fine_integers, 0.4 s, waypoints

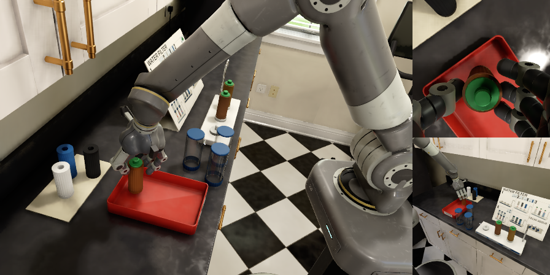R 609 -176 1028, 16 -21 -96, -80 -60 0, 38, tips 0 -31 176, 30 27 178, 0 31 179, -30 29 178. Camera 518 470 1640, -12 -79 -60, -99 4 14
60871,-17645,102833,26831,-13379,3578,3834,0,-3094,17608,3034,2667,17788,0,3070,17879,-3034,2868,17801

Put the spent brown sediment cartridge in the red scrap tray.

60741,-17727,101223,26874,-13379,3635,2320,0,-2696,17510,3034,2645,17800,0,2483,17779,-3034,2763,17801
